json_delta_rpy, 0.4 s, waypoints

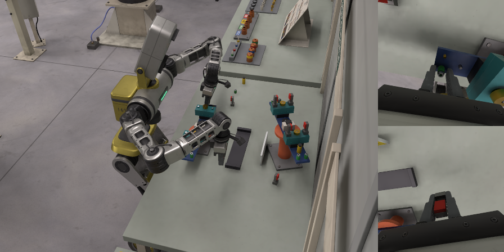R 446 -236 992, 1 0 -100, 10 -100 1, 21. L 266 183 950, -16 0 -99, 0 -100 0, 24. Base. Camera 743 -1414 2206, -26 72 -64, 95 30 -5

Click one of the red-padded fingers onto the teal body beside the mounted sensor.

{"right": {"position": {"x": -93.4, "y": 62.5, "z": 37.7}, "rotation": {"roll": -0.1, "pitch": 0.7, "yaw": -2.8}, "grip": 0.00}, "left": {"position": {"x": 10.6, "y": 32.3, "z": 31.5}, "rotation": {"roll": 0.1, "pitch": -0.6, "yaw": 1.9}}}
